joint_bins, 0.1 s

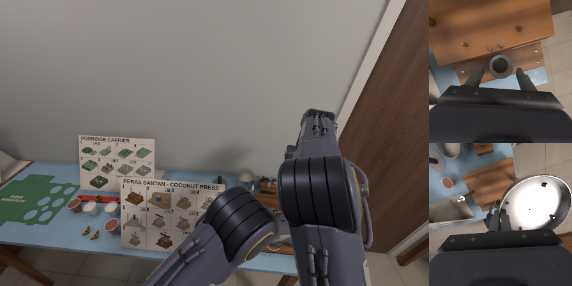R joints -44 47 -74 74 26 81 -10, 526 -234 330, 0 0 -100, -21 -98 0, 3. L joints -59 71 -16 85 -19 24 47, 444 -197 79, 34 -13 -93, -35 -94 0, 72. Torso joints 573. Base. Camera 61 7 803, 80 8 -59, 10 -100 0

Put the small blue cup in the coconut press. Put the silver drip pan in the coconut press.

128 128 128 128 128 128 128 0 126 119 129 138 129 126 128 168 128 128 128 128
